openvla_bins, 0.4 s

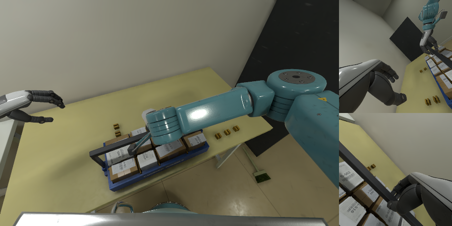R -59 66 509, 4 57 82, -40 -74 54, 15, tips 15 31 124, 22 61 125, 4 61 127. L -375 -3 446, 36 26 90, -62 78 2, 44, tips 15 -17 125, 21 -76 126, 4 -77 126. Base. Head 1 52. Camera 611, 0 -62 -79

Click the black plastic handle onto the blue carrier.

128 132 133 128 128 128 1 128 128 128 128 128 128 128 128 128 128 128 128 128 128 128 118 128 128 128 128 128 128 128 128 128 128 128 128 128 128
